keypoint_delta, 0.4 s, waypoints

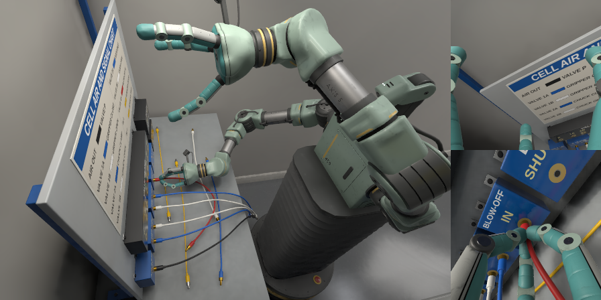R -196 809 557, -97 13 -21, 13 99 2, 1, tips 0 -6 146, 9 4 146, -8 5 146. L -86 195 353, -96 17 -20, -20 0 98, 142, tips 0 82 147, 71 -41 147, -71 -41 147. Base. Camera 1732, 6 74 67, 100 -8 0

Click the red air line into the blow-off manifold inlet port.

R499502500500501500498492500t500496498i498500497m502498497 L496501499501501500501502500 B501500501
